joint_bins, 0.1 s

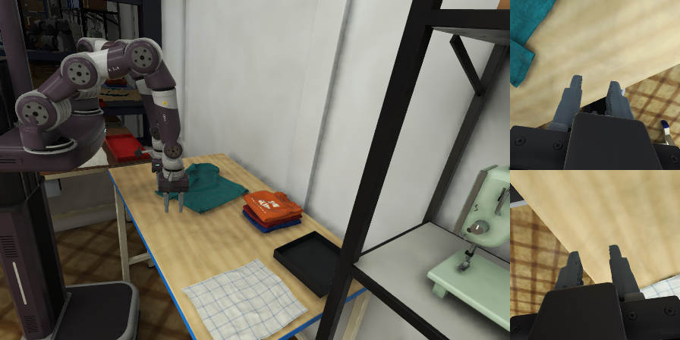R joints 3 46 12 113 -1 9 -92, 405 -209 141, 0 0 -100, 100 -1 0, 35. L joints -38 35 38 85 -1 21 19, 367 -49 143, 1 0 -100, -34 -94 0, 32. Torso joints 841. Base. Camera 409 -1117 711, 26 87 -41, 97 -24 11

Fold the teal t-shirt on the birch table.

128 128 128 128 128 128 128 96 128 128 128 128 128 128 128 87 128 128 128 129
